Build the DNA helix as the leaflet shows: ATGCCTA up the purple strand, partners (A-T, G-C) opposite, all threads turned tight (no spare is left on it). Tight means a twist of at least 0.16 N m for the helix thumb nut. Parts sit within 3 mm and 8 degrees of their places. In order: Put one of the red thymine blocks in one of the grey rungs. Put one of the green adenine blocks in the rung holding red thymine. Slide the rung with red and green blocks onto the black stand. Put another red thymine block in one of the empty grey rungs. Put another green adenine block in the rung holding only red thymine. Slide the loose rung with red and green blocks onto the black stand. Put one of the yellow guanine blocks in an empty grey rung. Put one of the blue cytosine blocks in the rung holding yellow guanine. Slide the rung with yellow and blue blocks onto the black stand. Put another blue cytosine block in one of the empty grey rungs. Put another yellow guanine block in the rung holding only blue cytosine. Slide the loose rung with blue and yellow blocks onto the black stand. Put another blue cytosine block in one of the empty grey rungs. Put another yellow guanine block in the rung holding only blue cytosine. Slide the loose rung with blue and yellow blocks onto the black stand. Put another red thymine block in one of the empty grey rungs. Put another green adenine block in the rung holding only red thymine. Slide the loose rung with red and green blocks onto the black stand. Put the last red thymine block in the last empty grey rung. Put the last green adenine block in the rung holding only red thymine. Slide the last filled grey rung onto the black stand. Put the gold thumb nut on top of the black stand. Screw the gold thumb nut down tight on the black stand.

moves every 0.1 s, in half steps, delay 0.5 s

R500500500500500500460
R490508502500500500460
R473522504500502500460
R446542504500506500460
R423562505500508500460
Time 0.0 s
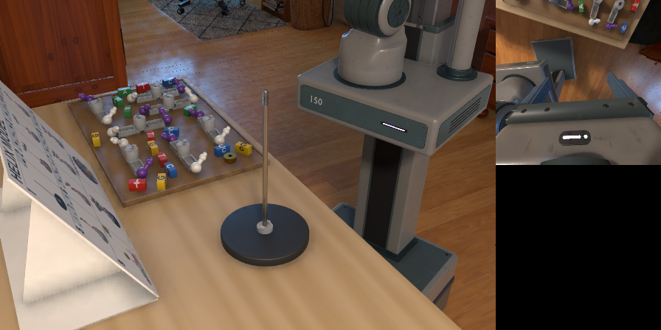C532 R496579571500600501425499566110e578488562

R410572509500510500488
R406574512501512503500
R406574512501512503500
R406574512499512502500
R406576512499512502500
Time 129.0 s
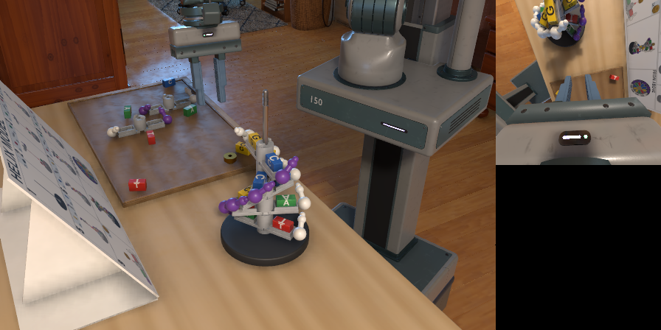C532 R482602468506598481406499466026e548498508

R433562578511502506500
R435560577510502503500e433548490
R440556572510502503500
R454542555
R471526534
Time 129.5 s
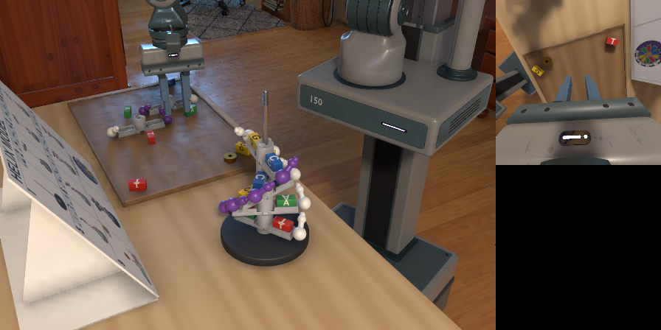C532 R464618491503600493405500469026e533506502

R486510518
hold
R500500500
hold
hold
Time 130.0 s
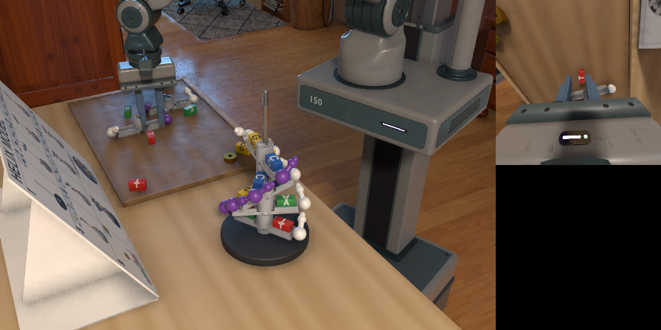C532 R448633510500600501404500471026e516518501

R500518500500502500500
R501534498
R501538498
R500530500
R502522501
R500514500
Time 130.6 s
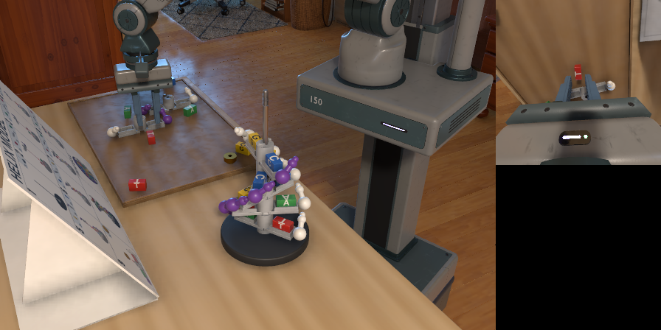C532 R446635513500600501404500471026e514519502

hold
hold
R500500500500500500474
hold
hold
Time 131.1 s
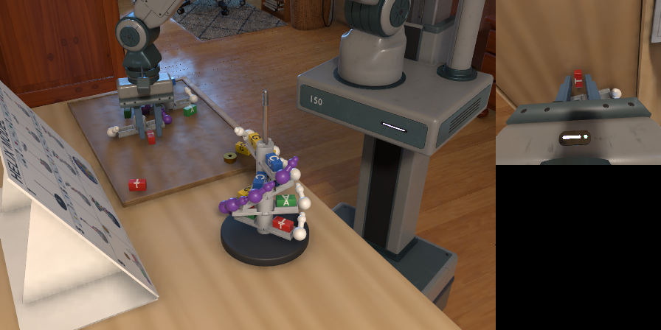C532 R447643512500600501404500472026e510523501

hold
hold
hold
R501480503500502500500e512494495
R499458511500510500500
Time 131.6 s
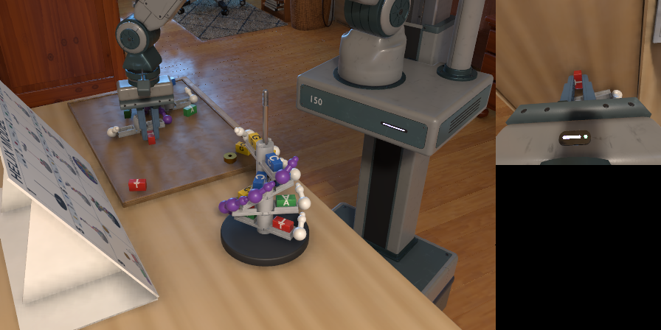C532 R447644512500600501404500472014e510524501

R498444530500538500500
R495442554500566500500
R494454567500582500500
R496468572501586498500e497500501
R495484574501586498500e488512498
R494494576500586500500e479518501
R495506579500584500500e472522506
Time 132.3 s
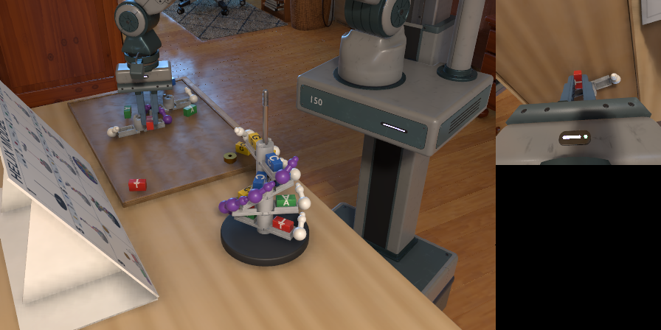C532 R446635517500600501400500491014e513520501

R495514574500578500500e467528508
R495520558500554500500
R497520537500530500500
R500514518
R500504504500504500500
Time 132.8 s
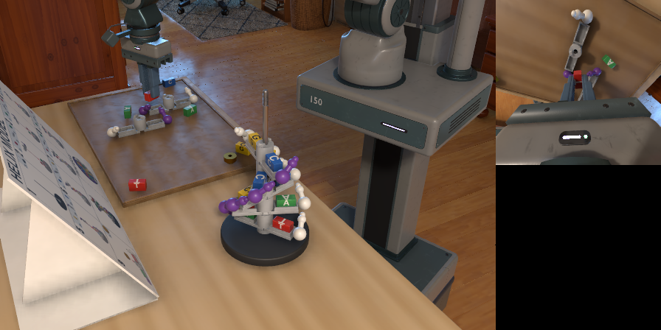C532 R445629537500600501424500565014e512521503

R500500500
hold
R500500500
hold
hold
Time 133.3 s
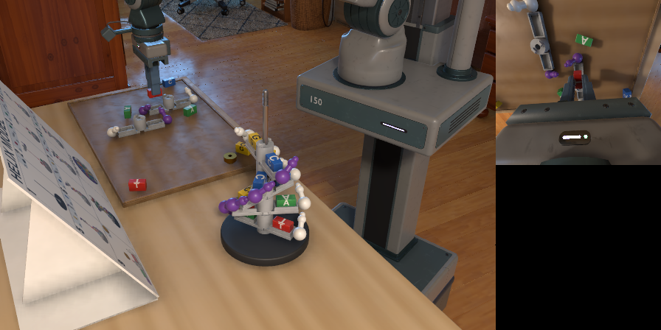C532 R444633548501600501452500588014e505526505

R498520499
R497538501500498500500
R497540501
R500530500
R500520500
R500514500
hold
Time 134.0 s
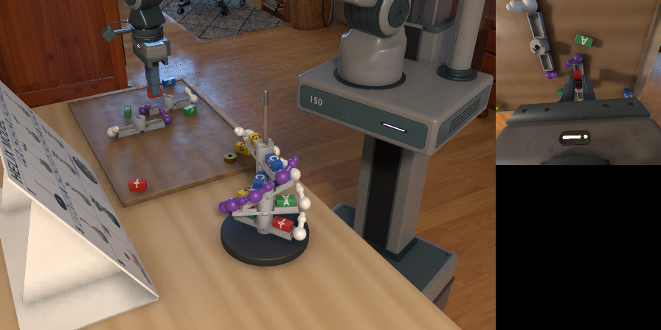C532 R444634548501600501452500588014e505527505

hold
R500500500500500500512
hold
hold
hold
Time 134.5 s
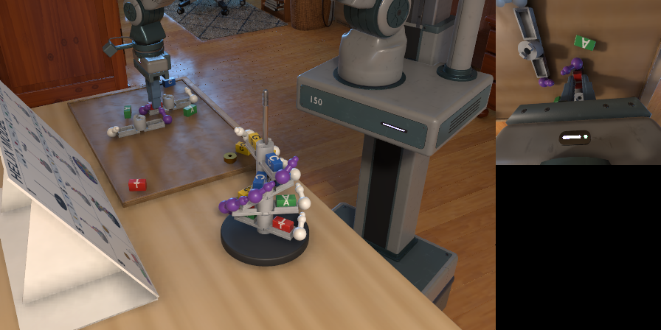C532 R444642548501600501452500588014e501530505

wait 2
R502482501
R507464499500496500500e519480494
R534454495500480500500
R561456491500462500500
R579476491500452500500
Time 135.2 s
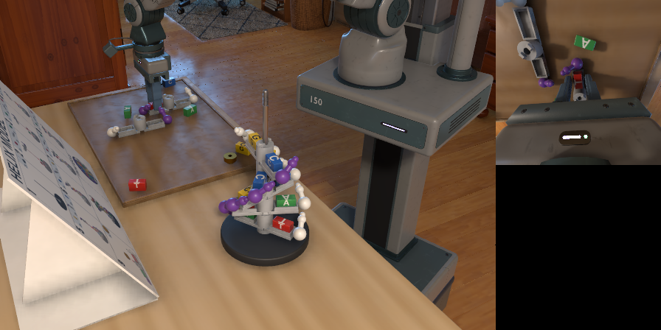C532 R444642548501600501452500588026e501530506

R580498490500452500500
R561510491501466498500
R541510494501482498500
R520506497
R507502499500498500500
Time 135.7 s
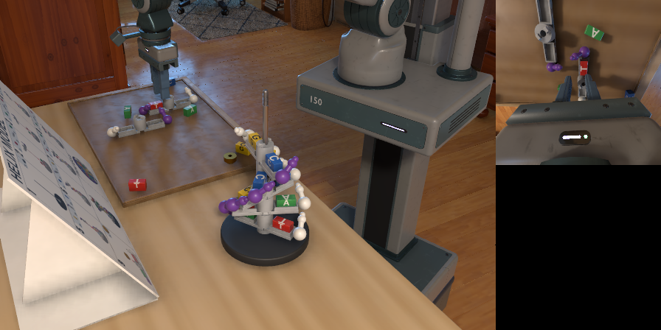C532 R451634547500600501440500580026e509522506

R500500500
hold
hold
hold
R500518500e489514492
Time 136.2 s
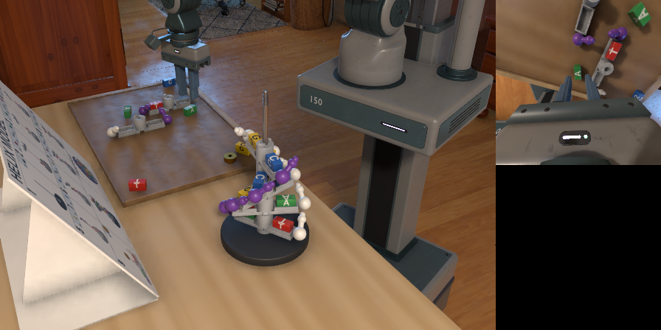C532 R465634545501600501421500561026e516513508

R500534500500502500500
R500538500
R500532500
R500522500
R500512500
R500506500
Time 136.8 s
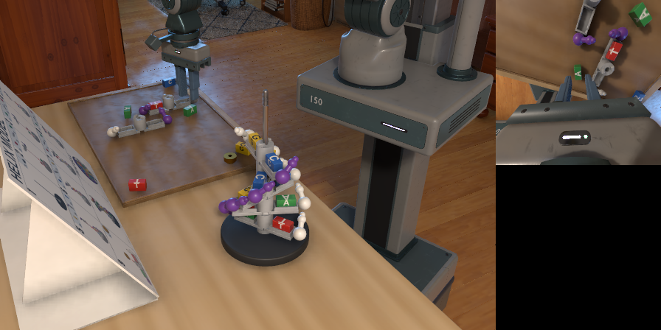C532 R465636545500600501420500561026e516514508

hold
hold
R500498500500500500474
hold
R500500500
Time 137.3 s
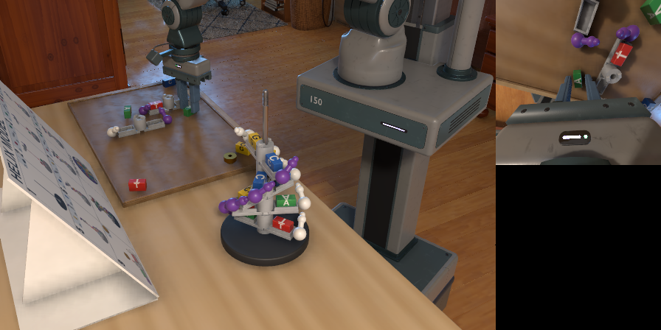C532 R465643545501600501421500561026e511518508

hold
hold
hold
R495482509500504500500
R489460521500514500500
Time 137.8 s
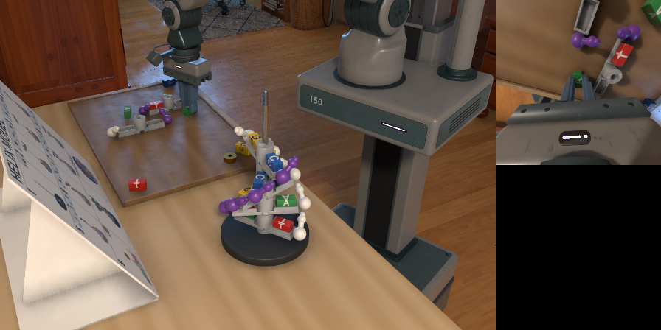C532 R465643545501600501421500561014e511518508

R480440535500538500500
R475436543500560500500e506498492
R479466541501552498500
R484502530501532498500
R490512520500514500500
hold
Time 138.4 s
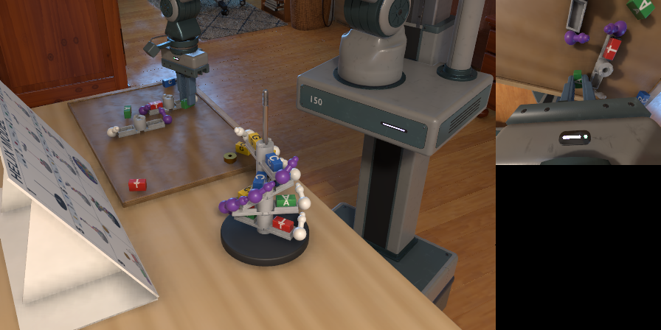C532 R463638548500600501426500568014e512517509

R500500500
hold
hold
hold
R500520500
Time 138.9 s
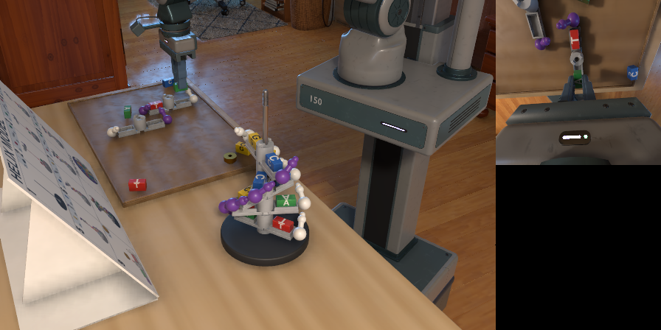C532 R459633556501600501452500588014e510519508

R500538500
R499540502502500501500
R502530501
R502520501
R500512500
R498506499
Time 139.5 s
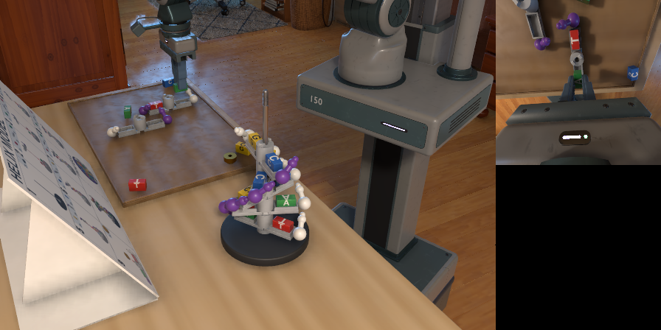C532 R459634556501600501452500588014e509519509

R500502500
hold
hold
R500500500500500500512
hold
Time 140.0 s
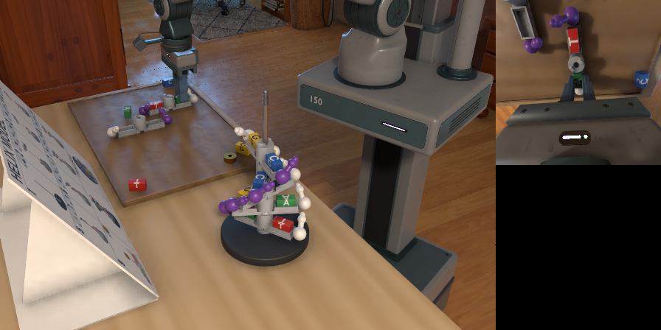C532 R459642556501600501452499588014e505523509

hold
hold
hold
hold
R502486501499500502500
R504472502497500505500e520478506
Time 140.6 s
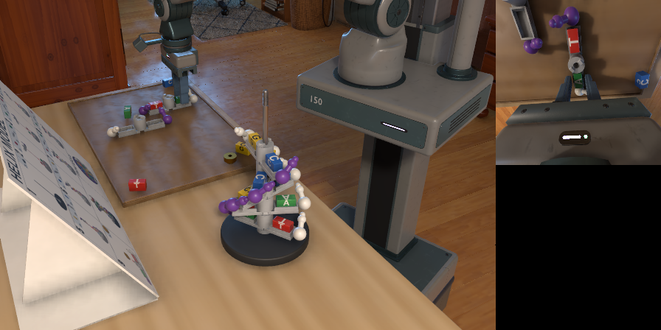C532 R459642556500600501452499588026e505523509

R501470498486500522500e531450541
R494474495477500540507e534430581
R494478499481500537500
R496484500487500525500
R497492496494500512500
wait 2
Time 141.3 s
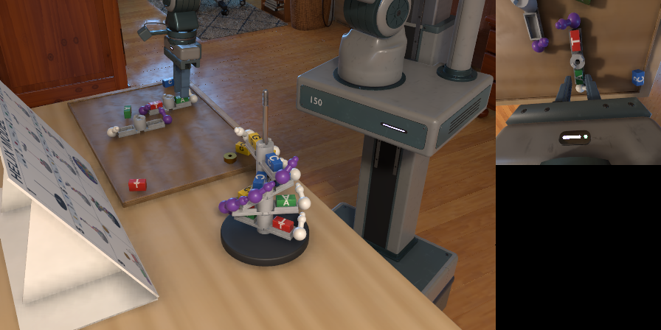C532 R459637556489599495452499588026e509517513

hold
hold
R500520500498498499500
R500540500
R500546500498498499500
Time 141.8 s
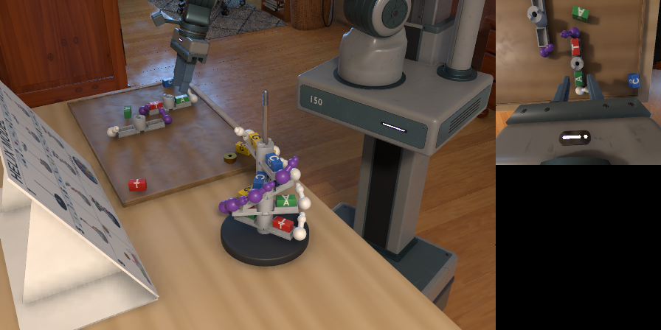C532 R458634556473595487452499588033e513508525

R500538500
R500524500
R500514500
R501506498
hold
